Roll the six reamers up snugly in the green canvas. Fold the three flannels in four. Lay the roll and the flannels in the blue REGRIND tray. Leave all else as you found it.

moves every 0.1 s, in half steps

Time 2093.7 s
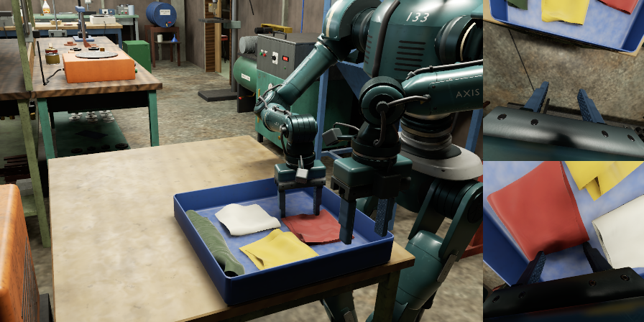C522 R536631482506600501401506486072e523586554 L550596399500600500592500539057e621524385

R500496500
R499488503
R499476503
R498468505500496500500
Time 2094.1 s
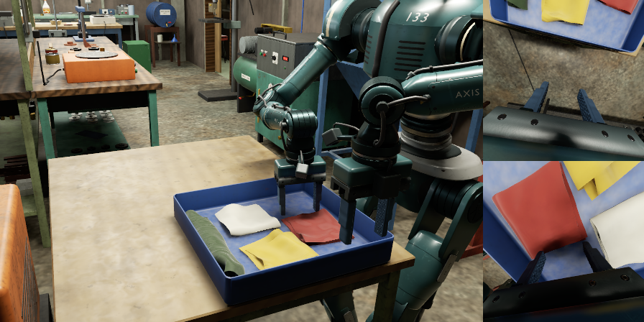C522 R536628482505600501401506485072e522585554 L550596399500600500592500539057e621524385

R496466511500492500500
R494466519499488503500e477478512
R493468521499486503500e466466517
R494470523499484503500e462458517
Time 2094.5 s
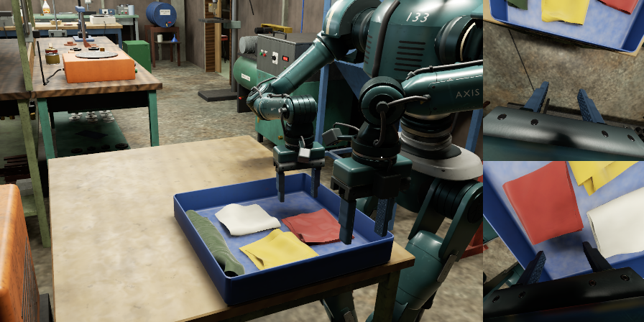C522 R534621486504600501403504476072e518581557 L550596399500600500592500539057e621524385

R494470523499484503500e466458517
R494470523499484503500e473466518
R494470523499484503500e475466517
R495474521499486503500e479468515
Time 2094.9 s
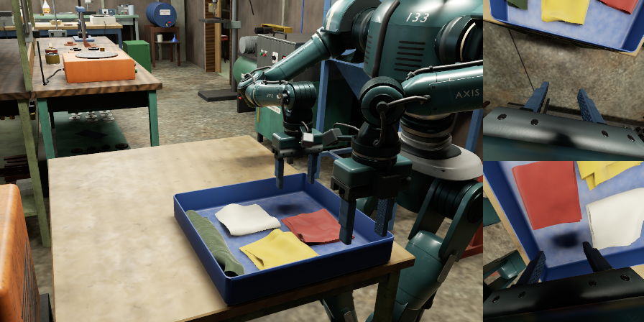C522 R533615490502600500406501466072e511573561 L550596399500600500592500539057e621524385

R495478516501490502500e483472511
R496488511501494502500e490484507
R498494505
R501498502500498500500
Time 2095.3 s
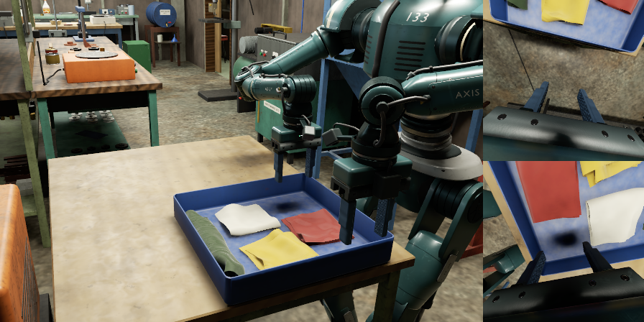C522 R533612493500600500408500461072e509569562 L550596399500600500592500539057e621524385

hold
hold
R500500500 L502500504500500500516
R501500502 L503502510
R504500504 L510504524
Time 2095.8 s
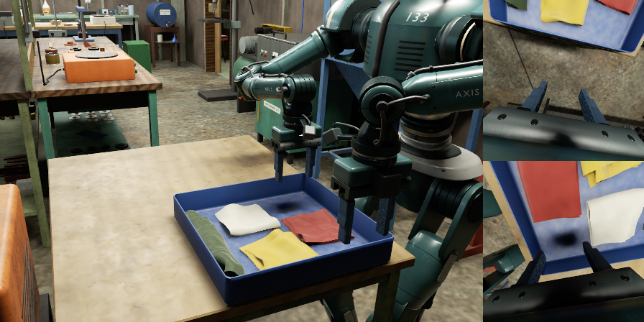C522 R533611493500600500408500461072e509569562 L550596399500600500592500539062e621524385

R509498509 L515506539
R513498512 L522508556
R515498512 L524510566
R515498512e498496505 L527510572
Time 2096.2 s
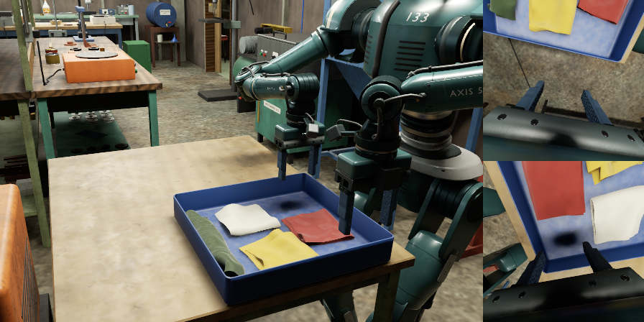C522 R535611495500600500408500461072e509569564 L555598411500600500592500539073e622524385

R514498515e495490507 L527512572500500500500
R514500515e493488508 L527516572
R515502512e494488505 L525520572
R515502512 L524526571
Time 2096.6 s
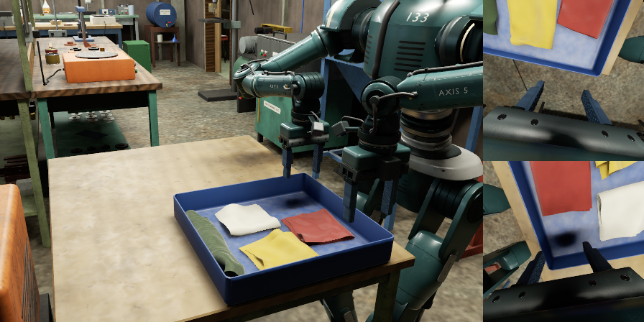C522 R538611498500600500408500461072e508567565 L560601426500600500592500539073e618525385

R515502512 L524530566
R515506512 L524534566
R515508512 L522536565e452516511
R513514512 L520540557e452518511
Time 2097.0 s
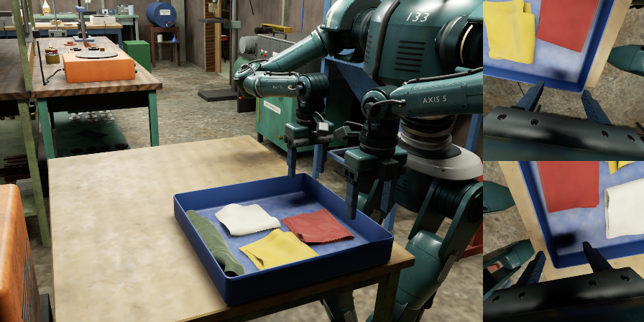C522 R542612501500600500408500461072e508568567 L565608441500600500592500539073e610529387

R512520510 L517546547
R509532504 L513550534
R505538502 L507550519
R503540501 L502546508
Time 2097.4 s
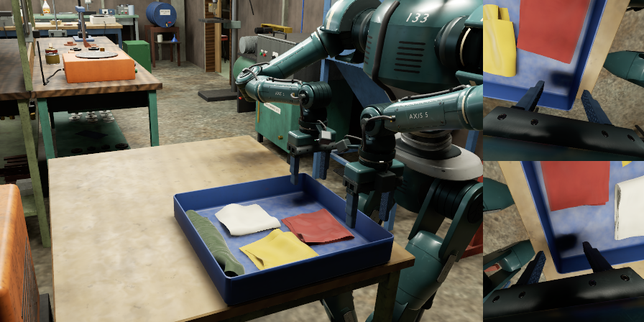C522 R543617502500600500408500461072e510571568 L568617448501600500592500539073e602535389

R501538502 L499540503
R500532500 L501532502
R500524500 L500524500
R500516500 L500514500
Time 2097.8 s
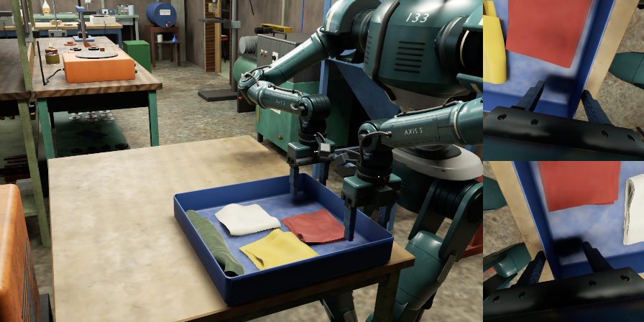C522 R544625502500600500408500461072e512573569 L568625448501600500592500539073e601539390

L500508500
R500502500
hold
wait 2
R497500499 L497500499
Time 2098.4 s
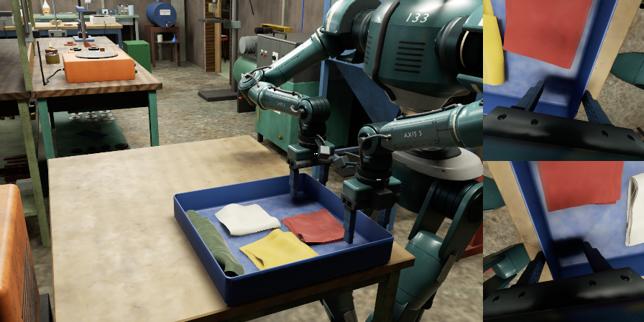C522 R544626502500600500408500461072e512573570 L568626448500600500592500539073e601540390

R496500497 L496500497
R494500496 L495500498501500502500
R494500496 L492500497
R492500497 L492500497
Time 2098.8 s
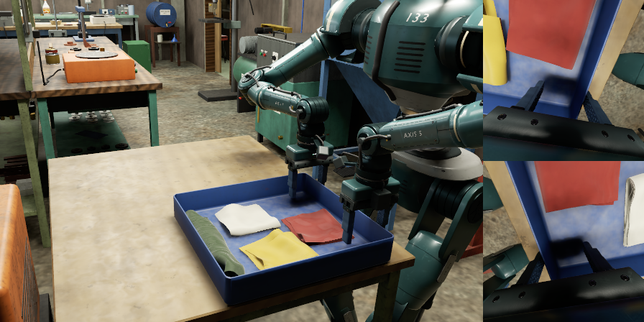C522 R543626502500600500408500461072e512573569 L567626448500600500592500539073e601540390

R492500497 L490498498
R491500496 L489498496
R489500496 L488498495
R489500496 L484498495
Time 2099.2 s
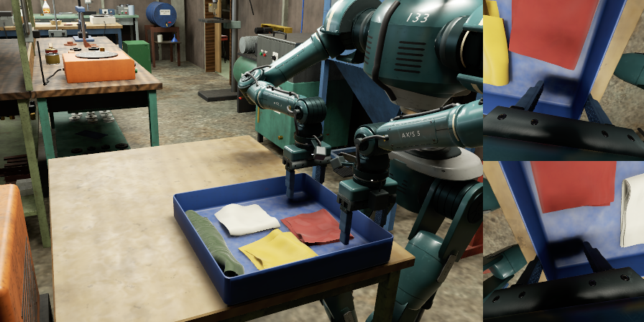C522 R541626501500600500408500461073e511573569 L565626447500600500592500539073e600539390

R487500496 L481500494
R484500495 L480500492
R480500492 L479500493
R480500492 L478500491e490490503
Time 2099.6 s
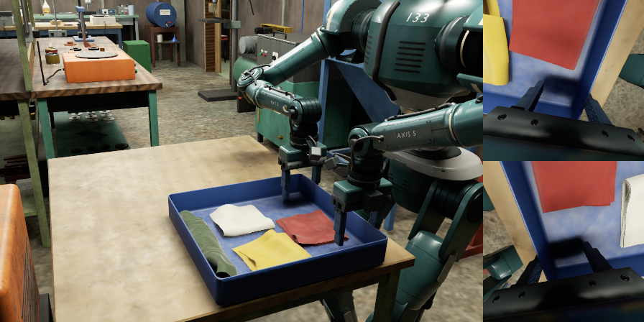C522 R538626500500600500408500461073e511572569 L562626446500600500592500539073e599539390

R479500490 L476500492
R477500489 L475498490
R474500488 L472498489
R471500488 L471500488
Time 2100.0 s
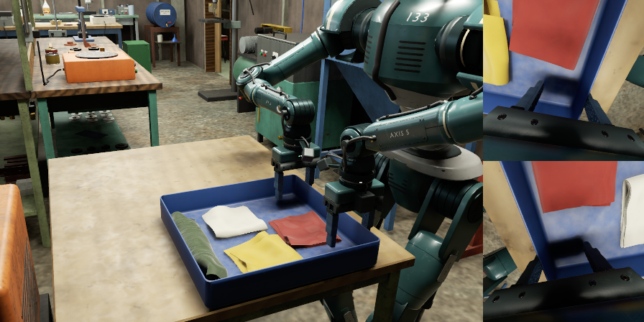C522 R534626498500600500408500461073e510571569 L558626444500600500592500539073e597538391

R471500488 L470500488
R470500488 L469500487
R469500487 L467500488
R469500487 L467500488
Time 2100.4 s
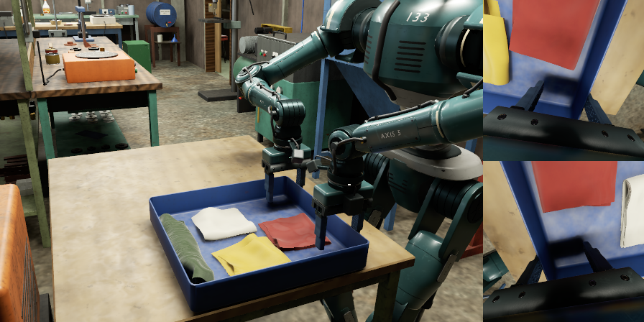C522 R527626495500600500408500461073e509569568 L551626441500600500592500539073e595537392

R469500487 L470500488
R469500487 L470500488
R470500486 L470500488
R471500488 L470500488
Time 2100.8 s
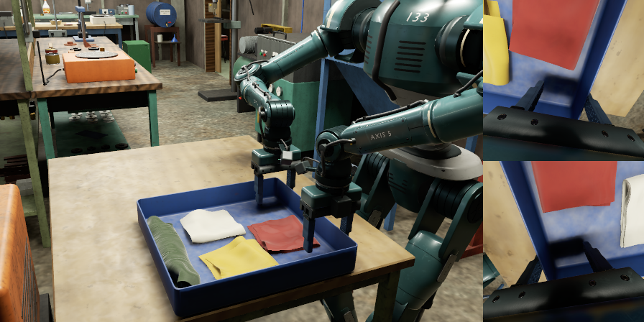C522 R521626493500600500408500461073e508568566 L546626439500600500592500539073e593537393

R470500488 L468500489
R467500488 L467500488
R469500487 L469500487
R471500488 L470500488
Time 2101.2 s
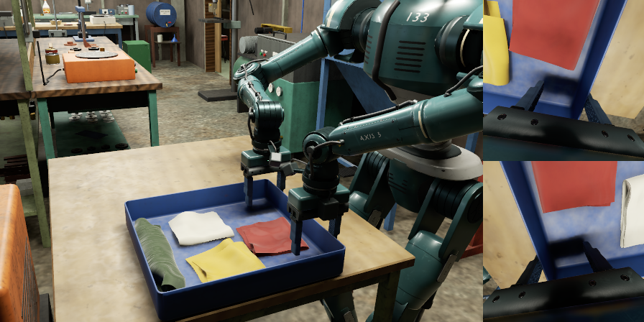C522 R515626490500600500408500461073e508567564 L539626437500600500592500539073e590538395

R471500488 L470500488e486492507
R470500488 L470500488e486492507
R469500487e494488487 L467498488
R469500487 L469498487
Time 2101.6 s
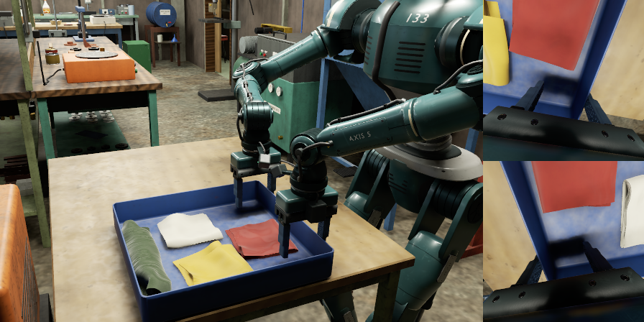C522 R508626487500600500408500461073e507566562 L532626434500600500592500539073e587537396

R470502488 L470500488
R470502488 L470500488
R470500488 L470500488
R469500487 L470500488
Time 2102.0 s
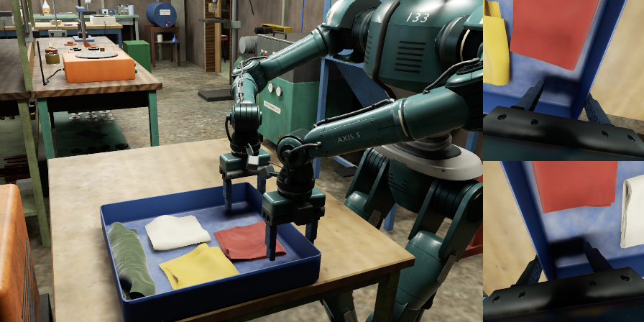C522 R502626485500600500408500461073e507564559 L526626431500600500592500539073e584538398

R469500487 L470500488
R469500487 L469500487500500500500
R470500488 L468500489
R470500488 L468500489
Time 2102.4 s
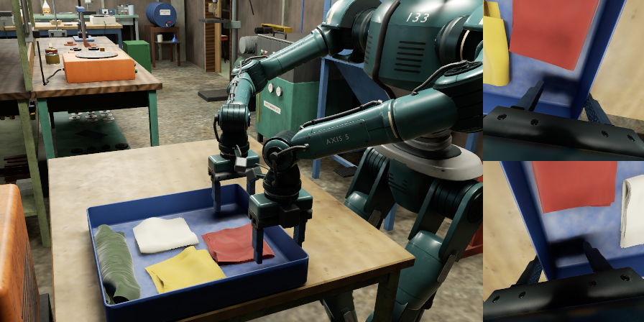C522 R496626482500600500408500461073e506563556 L520626429500600500592500539073e581539401

R470500488 L470500488
R470500486 L469500487
R471500488 L470500488
R472500489 L473500491
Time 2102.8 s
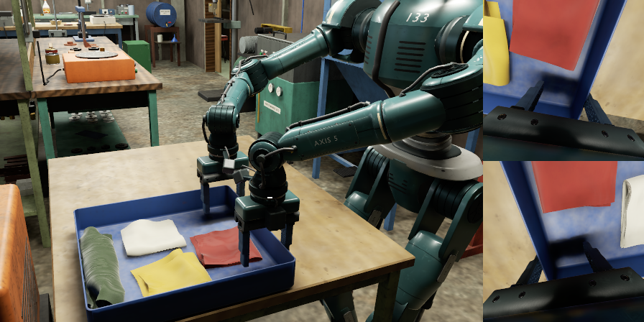C522 R489626480500600500408500461073e507562552 L513626426500600500592500539073e577541404

R475500490 L476500492
R479500490 L478500491
R482500491 L480500492
R483500493 L484500495
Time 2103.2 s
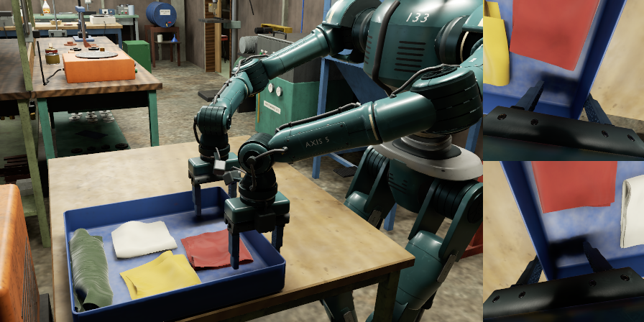C522 R485626478500600500408500461073e507562549 L509626424500600500592500539073e575542406

R486500494 L484500495
R486500494 L484500495
R486500494 L484500495
R486500494 L484500495
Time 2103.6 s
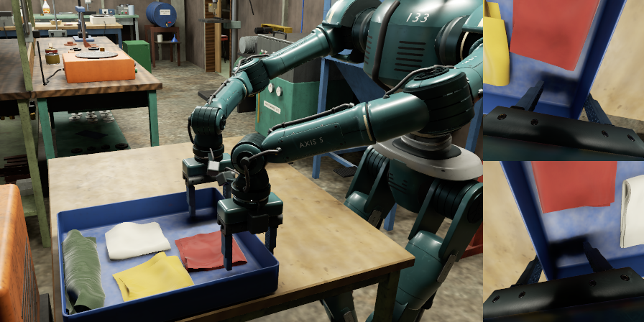C522 R482626477500600500408500461073e507561546 L506626423500600500592500539073e573543408

R488500495 L486500494
R488500495 L488500495
L492500497
hold
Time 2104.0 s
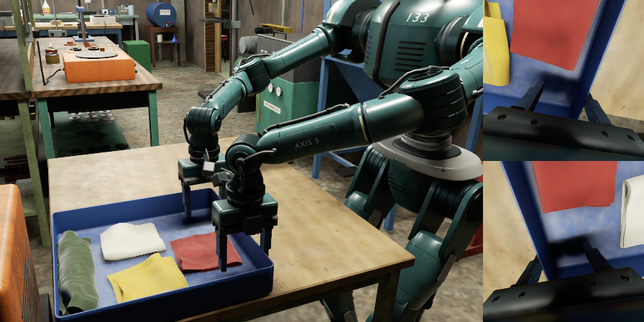C522 R480626476500600500408500461073e507560544 L503626422500600500592500539073e572543410

R497500499
hold
hold
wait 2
R497500499500500500537 L497500499500500500537
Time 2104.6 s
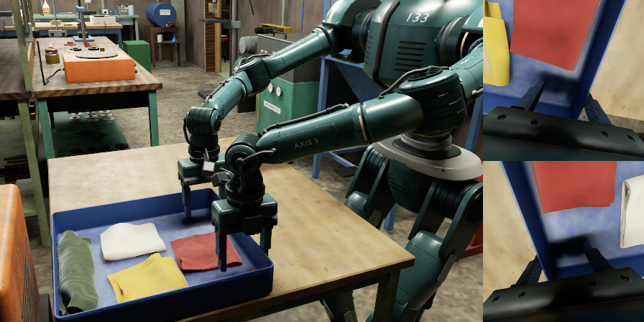C522 R480626476500600500408500461074e507560544 L503626422500600500592500539073e572543410

R497498499 L497498499
R503494501 L500494500
R504486503501502502500 L504488500e502486495
R504478503 L504478500e501480493
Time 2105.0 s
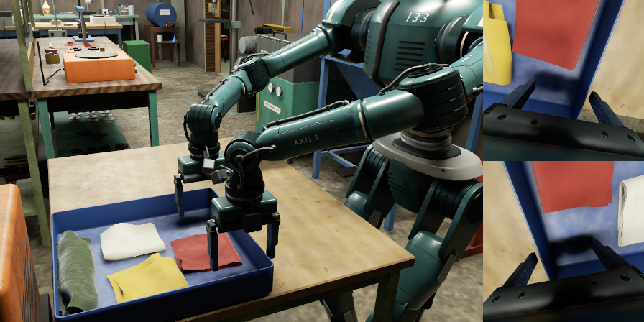C522 R480624476499600500408499462109e507560545 L503624422500600500592500539108e572542410

R504472503 L504472500
R504464504 L507462501
R505454506 L509454500
R507448510e487472518 L513450498
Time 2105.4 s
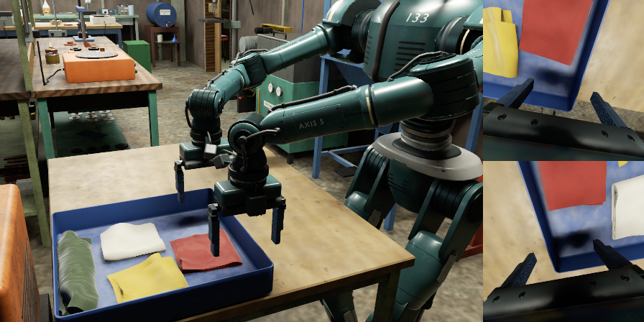C522 R481615477499600500408499462110e505557547 L505615422499600500592501539110e574537407

R511448517e487474527 L517448498
R516450532 L530448492
R523450546 L543450487
R526450556 L556452483
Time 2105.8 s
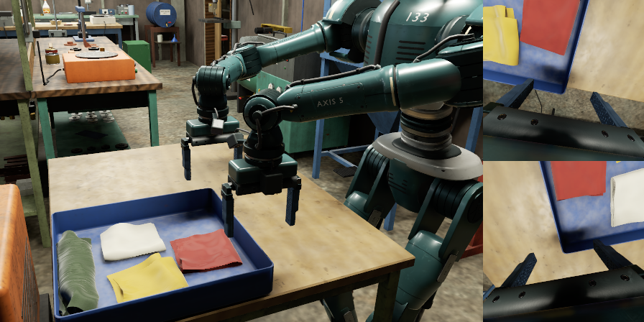C522 R485604484499600500408499462110e502553555 L512604420499600500592501539110e580531401

R530452563 L563452482
R533458566 L565456483
R537464569 L568462484e563472466
R539472572 L573470481e569474468
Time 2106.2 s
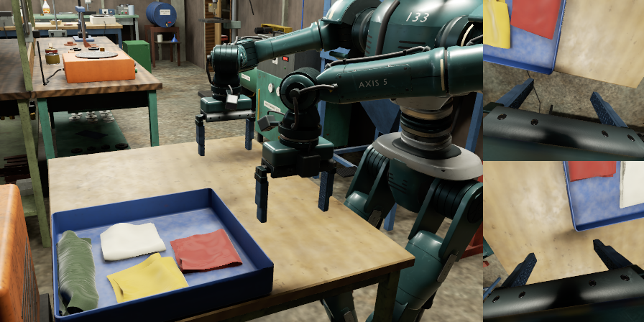C522 R492595499499600500408499462110e501550570 L527595417499600500592501539110e593525393

R541476573 L576476482
R541480573 L579480483
R540482571501500497500 L576484482
R536486563 L566486485
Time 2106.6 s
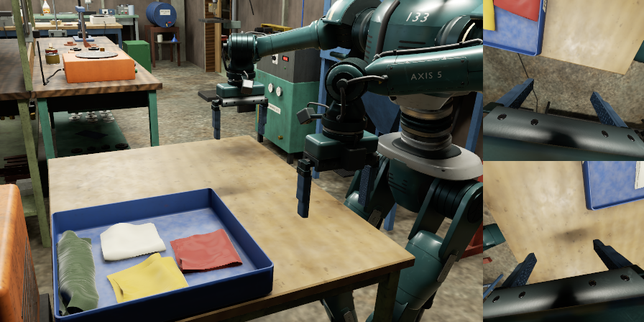C522 R501591514499600500408499462110e504549586 L543591413499600500592501539110e610522387

R531488552 L555488488
R519494533 L534492492
R508498516 L516496496
R503500505 L505500497
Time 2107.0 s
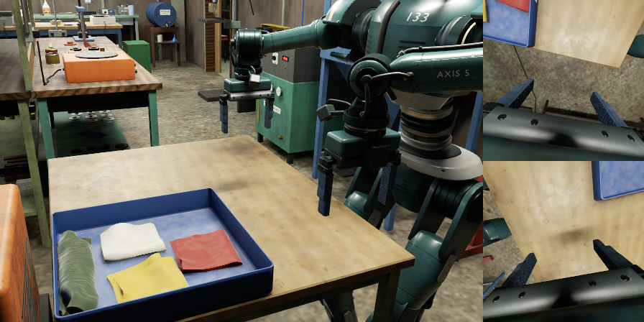C522 R504590520499600500408499462110e506547594 L549590412499600500592500539110e618522385

L502500499
hold
hold
hold
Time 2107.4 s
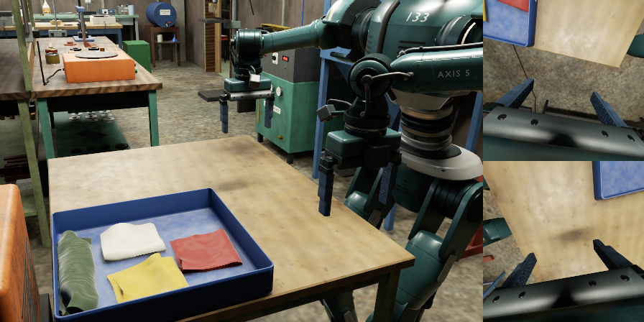C522 R504590520500600500408500462110e506547594 L550590412500600500592500539110e618522385

hold
hold
hold
hold
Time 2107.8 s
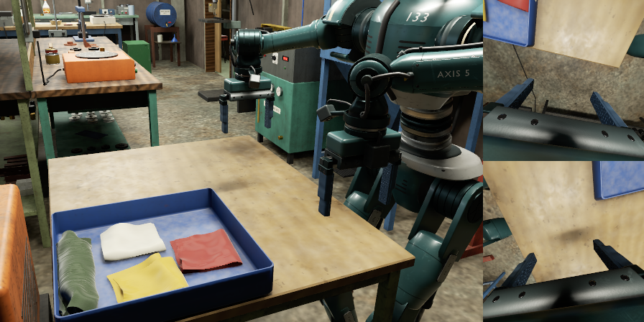C522 R504590520500600500408500462110e506547594 L550590412500600500592500539110e618522385

done
